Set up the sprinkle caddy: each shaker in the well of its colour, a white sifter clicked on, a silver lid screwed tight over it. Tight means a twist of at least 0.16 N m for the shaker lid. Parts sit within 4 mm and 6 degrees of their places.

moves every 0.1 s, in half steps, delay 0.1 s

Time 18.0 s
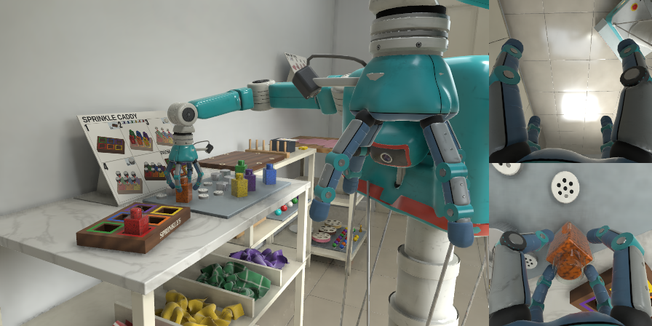C510 R454562525500600500479500402055t500466623i534500623m500534623r466500623e515495562 L533519331500600501474499597126t500573623i573500623m500427623r427500623e593492300

Rt500507500i492500500m500492500r508500500
Rt500504500i496500499m500497499r503500499
Rt500510497i484500495m500484495r516500495
Rt500504500i495500500m500496500r504500500
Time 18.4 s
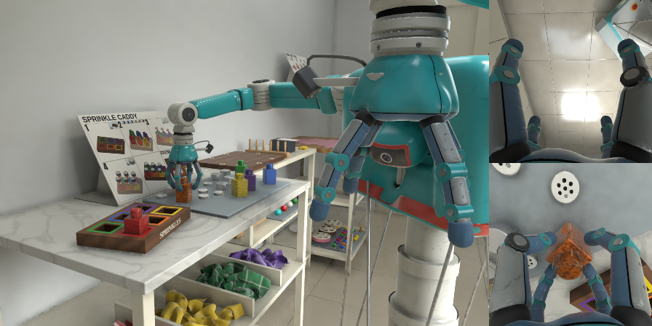C510 R454562525500600500479500402040t500472621i526500621m500526621r474500621e515495562 L533519331500600501474499597126t500573623i573500623m500427623r427500623e593492300

Rt500503501
R501488498t500503500i495500499m500496500r505500499
R500470491t500513495i479500491m500480492r521500491
R498450477500502500500t500522488i468500480m500469481r533500480
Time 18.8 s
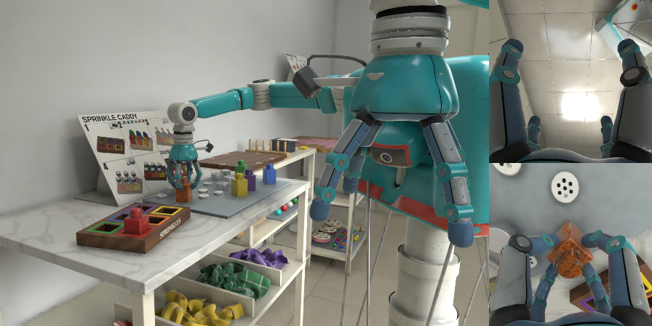C510 R454558524500600500478500402037t500474622i525500622m500524622r475500622e515494562 L533519331500600501474499597126t500573623i573500623m500427623r427500623e593492300

R494442445t500523487i467500479m500468480r533500479
R488450411500502500500t500522488m500470481r532500480
R484468389i468500480m500470482e452496429
R484484376500502500500r532500481
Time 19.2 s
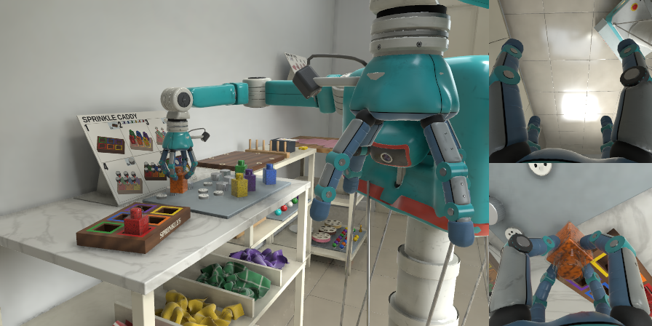C510 R451550507500600500477500403036t500475621i524500621m500524621r475500621e508493552 L533519331500600501474499597126t500573623i573500623m500427623r427500623e593492300

R484492371502504501500
R485494374
R486494384499502502500
R487494400499502502500
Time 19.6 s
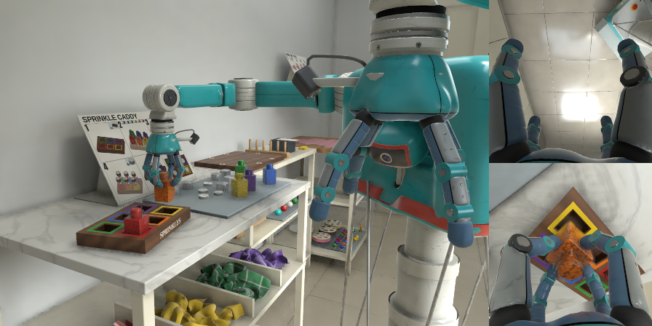C510 R447550480500600500475500403036t500475621i524500621m500524621r475500621e498495531 L533519331500600501474499597126t500573623i573500623m500427623r427500623e593492300

R491494424499504502500
R495496446
R498496472
R500496491
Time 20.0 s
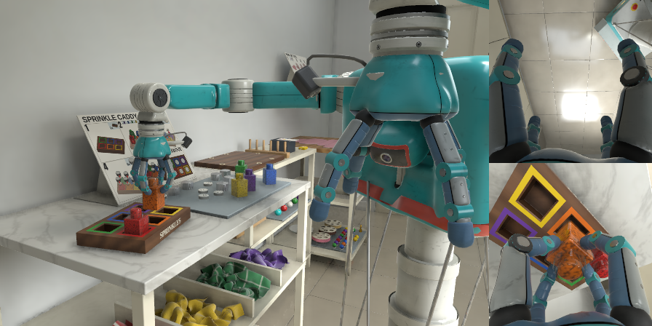C510 R445550468500600500473500404036t500475621i524500621m500524621r475500621e496496519 L533519331500600501474499597126t500573623i573500623m500427623r427500623e593492300

hold
hold
R500518500
R499538502m500471483e501514498
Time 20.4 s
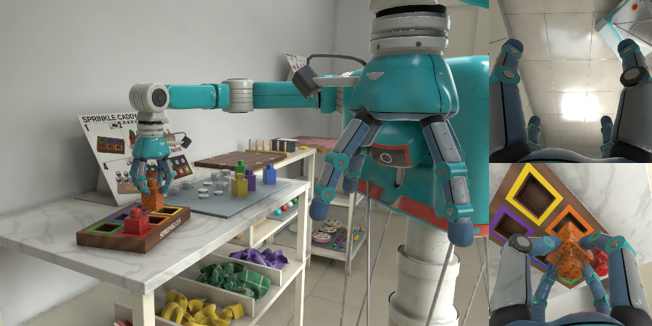C510 R445553467500600500473500404036t500475621i524500621m500524621r475500621e496497519 L533519331500600501474499597126t500573623i573500623m500427623r427500623e593492300

R499540502
R502528501
R503524499
R502524501
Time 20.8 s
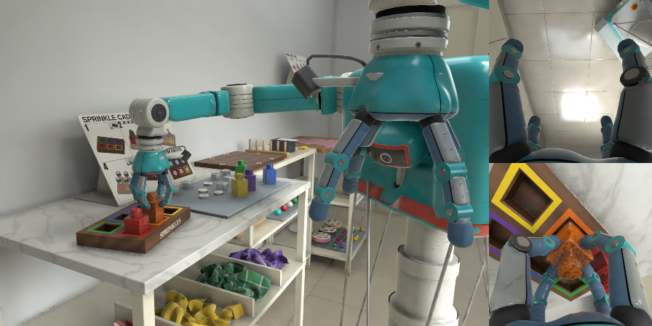C510 R444559467500600500473500404036t500475621i524500621m500524621r475500621e496500518 L533518331500600501474499597126t500573623i573500623m500427623r427500623e593492300

R502520501
R502512501
R502502501
hold
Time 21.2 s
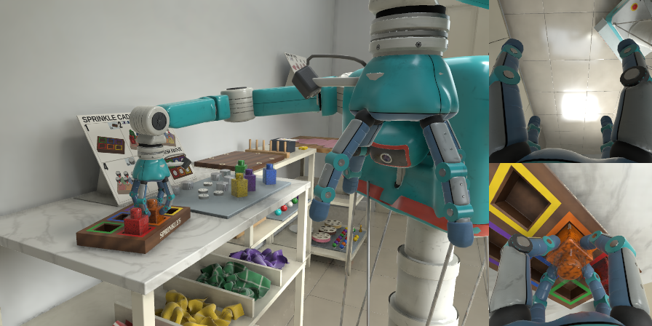C510 R444563468499600500473500404036t500475621i524500621m500524621r475500621e496502518 L533519331500600501474499597126t500573623i573500623m500427623r427500623e593492300

hold
Rt500512495i482500492m500484494r518500492
R503498499t500501500i499500500m500499500r501500500
R503496499t500499500i501500500m500501500r499500500
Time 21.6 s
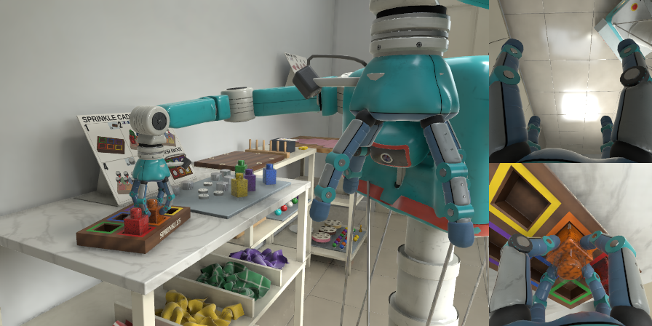C510 R444563467500600500473500404038t500473622i525500622m500525622r474500622e496502518 L533519331500600501474499597126t500573623i573500623m500427623r427500623e593492300

R502490501t500498500i502500500m500502500r498500500
R502472501
R502448501t500499500m500501500
R506426505500500500500
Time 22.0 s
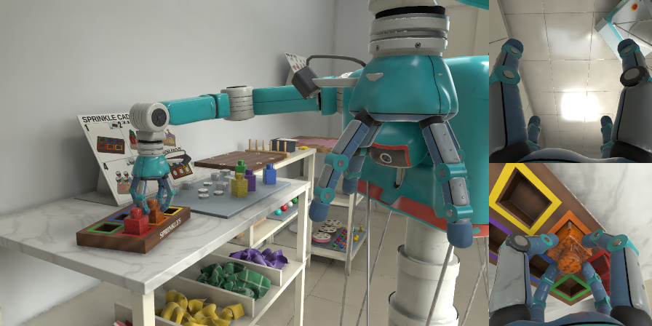C510 R444555468500600500473500404041t500472622i527500622m500527622r472500622e496499518 L533519331500600501474499597126t500573623i573500623m500427623r427500623e593492300

R512420517t500499500i503500500m500503500r498500500
R531446549t500498501i504500501m500504501r497500501
R554478580500504500500t500498501i504500501m500504501r497500501e522480605
R565494597500522500500t500498501i503500501r497500501
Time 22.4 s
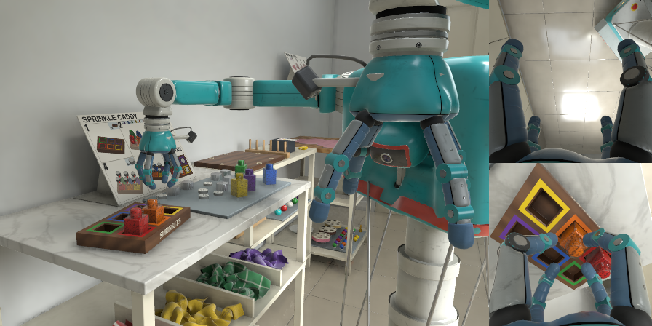C510 R453546480499600500470500404047t500470623i530500622m500530623r470500622e498493532 L533518331500600501474499597126t500573623i573500623m500427623r427500623e593491300

R567496598499546497500
R566498596499568497500t500499500m500501500
R563498594501580498500
R564496597501574498500
